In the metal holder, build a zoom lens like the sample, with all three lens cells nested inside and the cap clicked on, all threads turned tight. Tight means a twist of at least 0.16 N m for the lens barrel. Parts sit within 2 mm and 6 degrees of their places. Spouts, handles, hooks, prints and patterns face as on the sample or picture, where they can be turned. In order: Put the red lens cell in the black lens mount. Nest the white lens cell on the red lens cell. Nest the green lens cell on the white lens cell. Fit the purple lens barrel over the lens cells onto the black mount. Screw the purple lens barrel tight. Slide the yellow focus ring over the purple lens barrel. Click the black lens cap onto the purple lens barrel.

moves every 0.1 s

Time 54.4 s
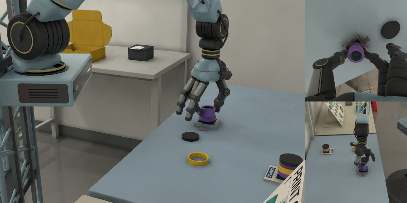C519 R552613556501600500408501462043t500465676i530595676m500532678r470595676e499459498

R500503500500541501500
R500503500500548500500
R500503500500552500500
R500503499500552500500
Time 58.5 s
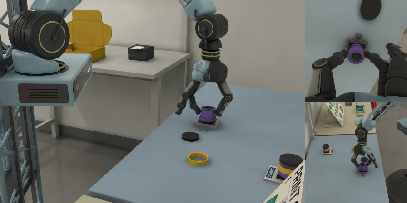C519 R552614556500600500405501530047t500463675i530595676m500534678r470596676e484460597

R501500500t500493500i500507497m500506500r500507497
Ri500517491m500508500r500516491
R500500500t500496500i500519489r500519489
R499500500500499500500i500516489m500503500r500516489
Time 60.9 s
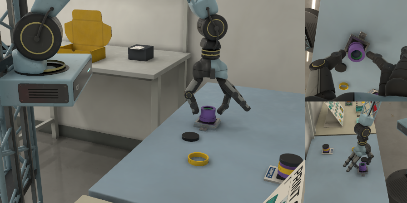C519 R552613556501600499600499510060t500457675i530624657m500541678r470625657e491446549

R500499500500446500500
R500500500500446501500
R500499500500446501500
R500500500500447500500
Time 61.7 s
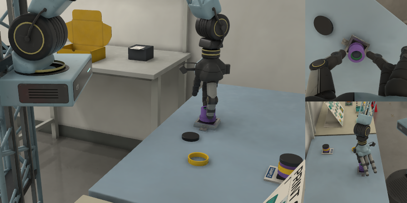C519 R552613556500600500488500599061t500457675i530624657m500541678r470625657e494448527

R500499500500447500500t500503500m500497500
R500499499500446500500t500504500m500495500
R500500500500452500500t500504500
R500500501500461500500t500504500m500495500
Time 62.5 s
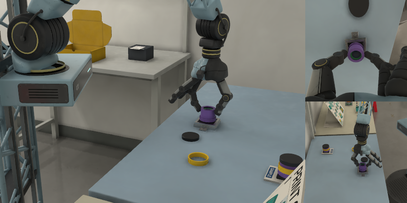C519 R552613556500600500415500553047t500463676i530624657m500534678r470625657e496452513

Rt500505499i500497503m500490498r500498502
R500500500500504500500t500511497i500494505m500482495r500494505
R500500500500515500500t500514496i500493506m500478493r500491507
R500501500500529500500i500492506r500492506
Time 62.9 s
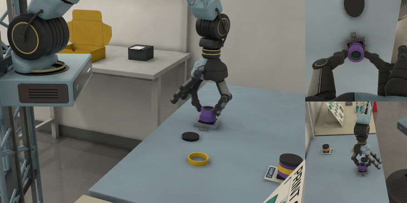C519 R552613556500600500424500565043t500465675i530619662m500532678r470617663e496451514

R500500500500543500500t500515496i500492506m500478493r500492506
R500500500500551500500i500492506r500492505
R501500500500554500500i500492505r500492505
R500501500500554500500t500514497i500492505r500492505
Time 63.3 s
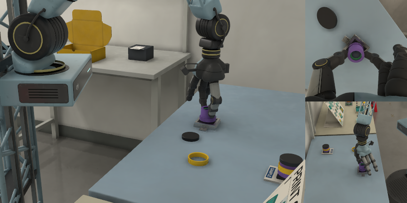C519 R552613556500600500487500599043t500465675i530609669m500532677r470608669e495448524

R500501499500554500500i500492505r500492505
R500501499500554500500i500492505r500492505
R501501499500554500500i500492504r500493504
R500501499500554500500
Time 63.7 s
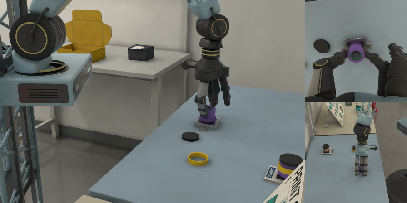C519 R552613556501600501562499579043t500466675i530599675m500532677r470599675e493446534

R500501499499554501500i500496502
R500502499500554501500i500497501
R500502499500554500500
R500502499500554500500
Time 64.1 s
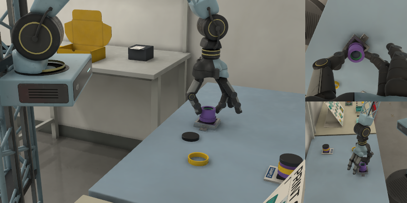C519 R552613556501600500599499511043t500466675i530595676m500532677r470598675e491446545

R500502499500554501500
R499502498500554501500
R499502498499554501500
R499502499499554500500
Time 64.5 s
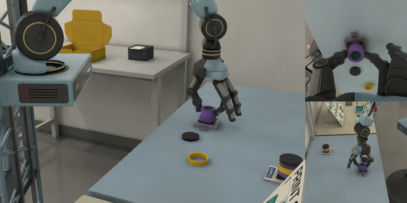C519 R552613556500600500578500437043t500465676i530595676m500532677r470598676e490446555

R499502499500554500500
R498502499500554500500
R498502499500554501500
R498502500500554501500
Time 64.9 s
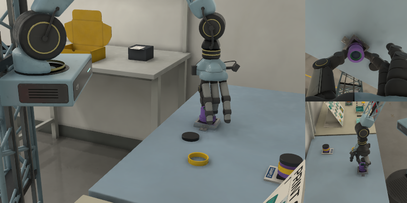C519 R552613556500600500509500400043t500465676i530595676m500532677r470598676e488448566

R499502500500554500500
R499502500500554500500
R499502500500553500500
R499502500500553500500
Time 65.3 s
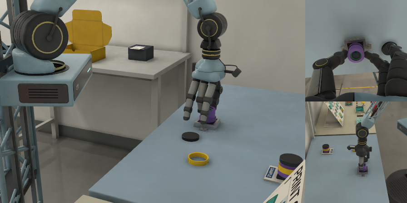C519 R552613556501600500436500423043t500465676i530595676m500532677r470598676e487451577

R499502500500553500500
R499502500500552500500
R499502500500551500500
R499502500500550500500
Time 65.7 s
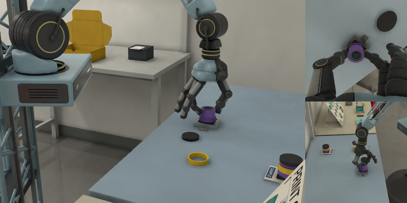C519 R552613556500600500401500489043t500465676i530595676m500532677r470598676e485455589

R500502500500544500500
R500502500500534500500t500511497m500483496
R500501500500519500500t500504499m500494499
R500500500500507500500t500499500m500500501
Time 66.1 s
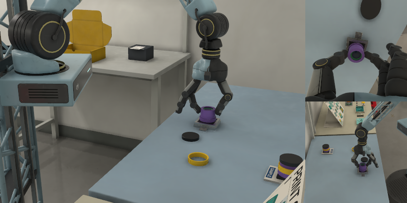C519 R552613556500600500405500530045t500465676i530595676m500533677r470598676e484460597

Rm500500499
Rt500499500m500500499
Rt500499500
Rt500497500m500502500
Rt500493500i500510495m500506501r500509495
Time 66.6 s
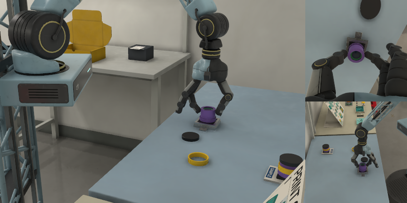C519 R552613556500600500405500530050t500462676i530595676m500535677r470598675e484460597

Rt500493500i500517491m500507501r500516491
Rt500496500i500517490m500505501r500520487
R500500500500497500500i500516489r500516488
R500500500500486500500i500513490r500510492
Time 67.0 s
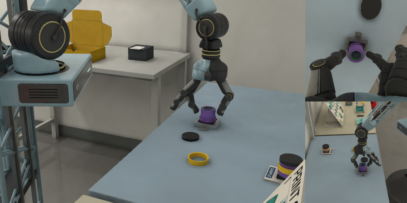C519 R552613557500600500404500527060t500457676i530616664m500541678r470617664e484459597

R500500500500473500500r500509492
R500499499500460500500i500506495r500505496
R500500500500452500500i500504497r500505496
R500500500500449500500
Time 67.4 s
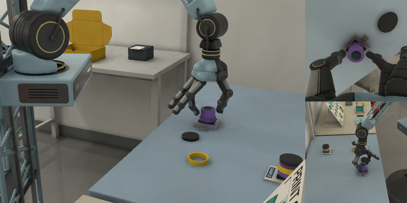C519 R552613556500600500406500467060t500457676i530624657m500541678r470623658e485455588

R500500500500449500500r500502498
R500499500500448500500r500502498
R500499500500447500500
R500499500500447500500
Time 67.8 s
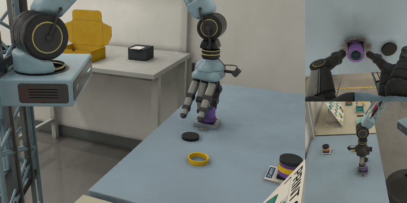C519 R552613556500600500455500411060t500457676i530625657m500541678r470623659e486450577

R500500500500447500500
R500500500500446500500
R500500500500446500500
R500499500500446501500
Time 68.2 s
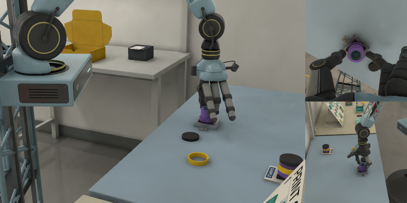C519 R552613556500600500532500405060t500457676i530625657m500541678r470623659e488448566

R500499500500445500500
R500500499500444500500
R499500499500444500500
R500499500500444500500
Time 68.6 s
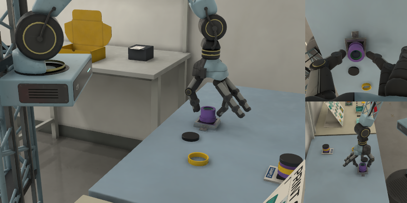C519 R552613556501600500591499459060t500457676i530625657m500541678r470623659e490446555

R500499500500444500500e504499478
R500500500500444500500
R500500500500444500500
R500500500500444500500
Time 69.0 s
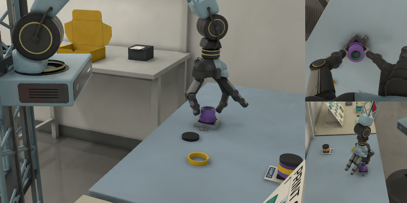C519 R552613556501600500592499540060t500457676i530625657m500541678r470623659e491446545

R500499500500444500500
R500500500500444500500
R500500499500444500500
R499500499500444500500
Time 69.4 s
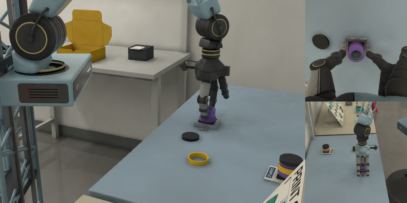C519 R552613556501600500533500595060t500457676i530625657m500541678r470623659e493446534

R499500500500445500500
R500500500500446500500
R501500500500447500500
R500499500500447500500t500502500m500498500r500502498
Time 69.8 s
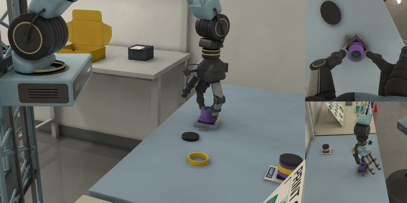C519 R552613556500600500455500589060t500457676i530625657m500541678r470623659e495449523

R499500500500447500500t500505500m500495500
R499500500500448500500m500495500
R500500500500454500500t500505500m500495500
R500500500500464500500t500505500m500495500
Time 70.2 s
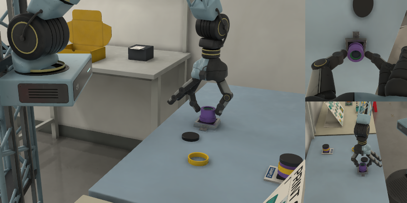C519 R552613556500600500408500538050t500462676i530625657m500536678r470622659e497452512

R500500500500480500500t500505500m500495500
R500500500500493500500t500505500m500495500
R500500500t500502500i500499501m500495499
Rt500508498i500494505m500487496r500499500
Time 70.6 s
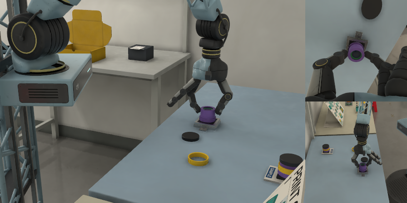C519 R552613556500600500404500527046t500464676i530624657m500533678r470622660e497453509

R500500500500503500500t500513496i500493506m500479493r500496504
R500500500500514500500t500515496i500492506m500478493r500493506
R500500500500527500500t500515496i500492506m500477493r500493505
R500500501500539500500i500492506r500493505
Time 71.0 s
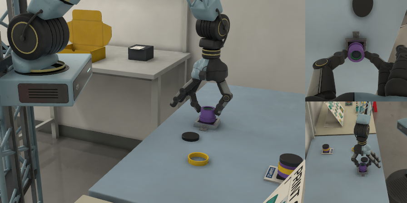C519 R552613556500600500411500545043t500465676i530616664m500532678r470615666e497452512

R500500501500547500500i500492505r500493505
R500500500500552500500i500492505r500493505
R500501500500554500500i500492505r500495503
R500501500500555500500i500492505r500499501
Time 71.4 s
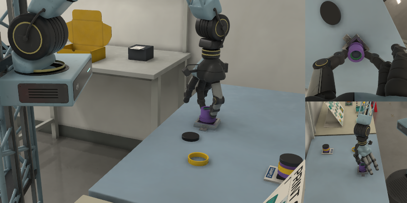C519 R552613556500600500464500593043t500465676i530606671m500532678r470607671e495449523

R500501500500554500500i500492505r500501499
R500501500500554500500
R500501500500554500500
R500501500500554501500
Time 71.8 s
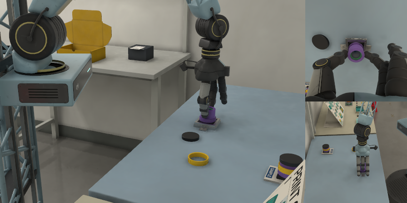C519 R552613556501600500550500586043t500465676i530598675m500532678r470603673e493447534

R500502500500554501500
R500502500500554500500
R500502500500554500500
R500502500500554500500
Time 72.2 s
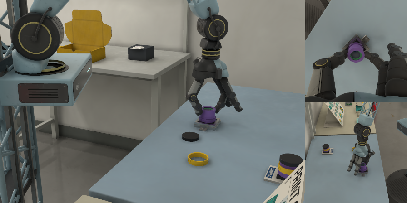C519 R552613556500600500597499524043t500465675i530598675m500532678r470603674e492446544

R500502499500554501500
R499502499500555501500
R499503500500555500500
R499503500500554500500
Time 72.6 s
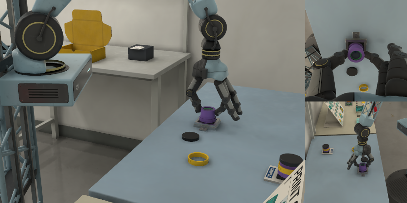C519 R552613556501600500590500456043t500465675i530598675m500532677r470603674e490446554

R499502500500554501500
R499502500500554501500
R499503500500554501500
R499503500500554500500
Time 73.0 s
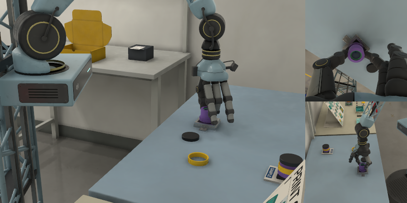C519 R552613556500600500522500402043t500465675i530598675m500532677r470603674e489448565

R499502500500554500500
R499502500500554500500
R499503501500554501500
R499502500500553501500
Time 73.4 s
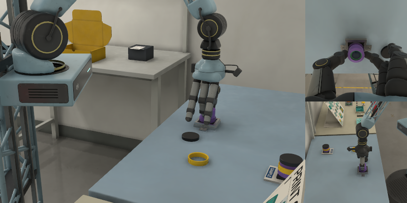C519 R552613556500600500446500416043t500465675i530598675m500532677r470603674e487451576

R499502500500552500500
R499503501500546500500
R499502501500538500500
R499502501500527500500
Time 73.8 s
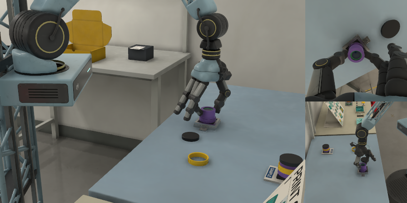C519 R552613556500600499407500464043t500465675i530598675m500532677r470603674e485454587

R499502501501519500500
R500502501501510500500
R500502501500504500500
R499502501
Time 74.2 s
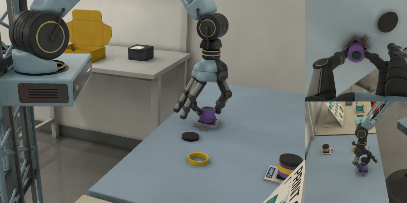C519 R552613556500600500403500477043t500466675i530598675m500532677r470603674e485456589

hold
Rt500513497m500481495
R499501501500497500500t500505499m500492499r500502499
R499500501500495500500t500499500m500500501r500501500
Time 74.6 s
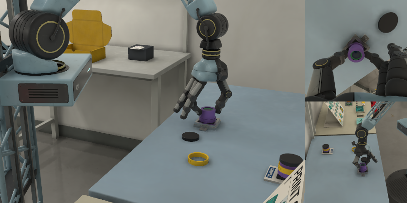C519 R552613557500600499403500474044t500465676i530598675m500533678r470603674e485456589

R499500501500495500500m500501500
Rt500499500
Rt500499500m500500499r500499501
Rt500498500i500503498m500502500r500501499
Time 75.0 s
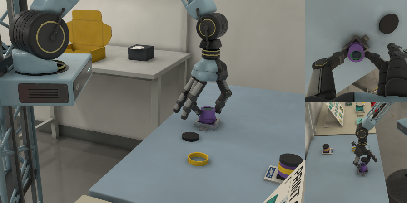C519 R552613557500600499404500471048t500463676i530598675m500534678r470603673e485455589

Rt500494500i500509495m500506500r500507496
Rt500490500i500515491m500509500r500513491
Rt500493500i500516490m500507500r500516488
Ri500514490r500513489
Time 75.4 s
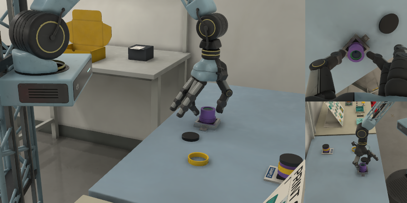C519 R552613557500600500404500471063t500456676i530615666m500542678r470616664e485455589

R500499499i500510492r500509492
R500492500t500497500m500502500r500506495
R500483498i500505496
R497477488t500498500i500505496
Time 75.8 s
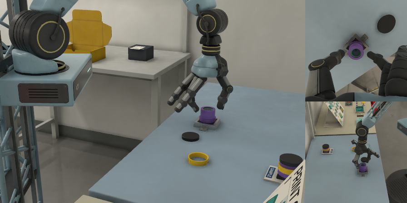C519 R551609556500600500404500471067t500453676i530621660m500544678r470624657e483453588

R494477473500501500500i500505496
R491484460
R489492452500501501500
R489497449
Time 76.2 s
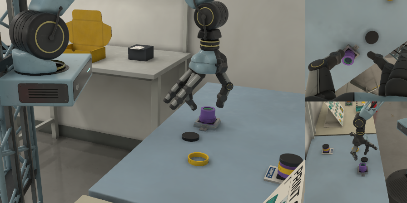C519 R547603539500600500404500472067t500453676i530624657m500544678r470624657e481448580

R489499448
R488500448
R488500448
R489500449499501501500
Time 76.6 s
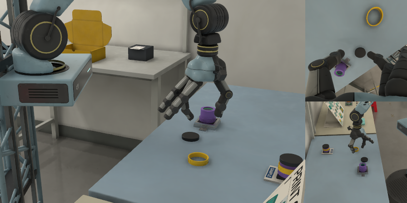C519 R543603520500600500404500472067t500453676i530625657m500544678r470624657e485446568

R488501449
R488505450e516505477
R489510451
R491519458
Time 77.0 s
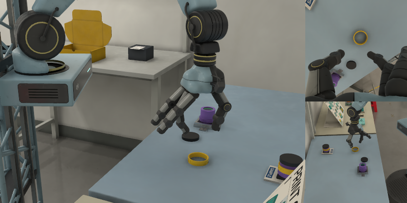C519 R537606497499600500404499473068t500453676i530625657m500544678r470624657e491447557

R493526468500501501500
R495526481
R498520492499501500500
R499511498
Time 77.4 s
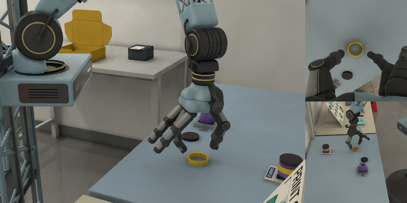C519 R536616490498600500403498474068t500453676i530625657m500544678r470624657e500453549

R499505500
hold
R500500500
hold
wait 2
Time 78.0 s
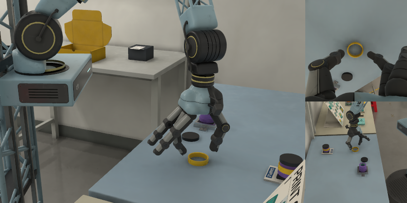C519 R536616490498600499403498474068t500453676i530625657m500544678r470624657e501454548

R501506501
R502512501t500502500m500499500
R502513501t500505500m500495500
R500510500
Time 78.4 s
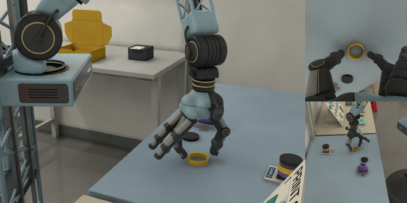C519 R536620490498600499403498474065t500454676i530625657m500543678r470624657e504456548

R499507500t500505500m500495500
R500505500t500505500m500495500
Rt500505500
R500501500t500505500m500495500
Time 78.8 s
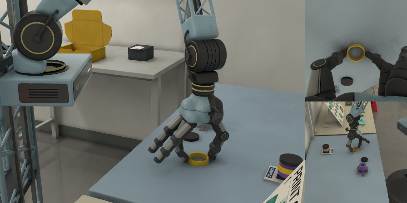C519 R536622490498600499403498474053t500461676i530625657m500537678r470624657e505457546

Rt500501500m500498500
Rt500503499i500496504m500494499r500495504
Ri500493506r500493506
Rt500504499i500493506m500493499r500492506
R500498500i500493505r500492506
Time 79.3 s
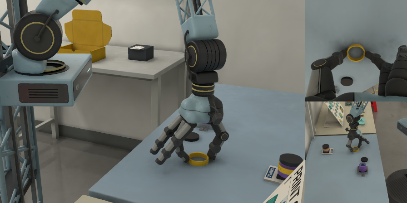C519 R536623490498600499403498474052t500461676i530619662m500537678r470618662e505457546

R500489500500501500500i500494505r500492506
R501477502i500494504r500493505
R502464510500501500500i500495504r500493505
R504457519500501500500i500498501r500495503
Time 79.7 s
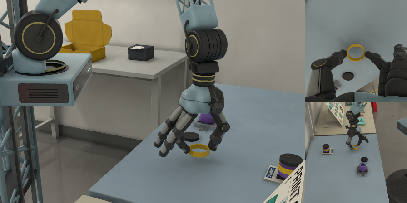C519 R537614492498600499403498475052t500461676i530612667m500536678r470609669e499452551

R507462533500502500500i500498501r500496502
R510472545i500502499
R512485554500501501500
R513493557500502501500
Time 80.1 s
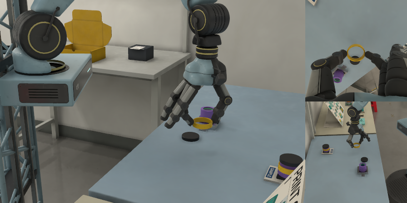C519 R540601509498600499403498478052t500461676i530609669m500536678r470605671e487446564

R513498558
R513500558500501500500
R513501558501501499500
R512501557501502500500
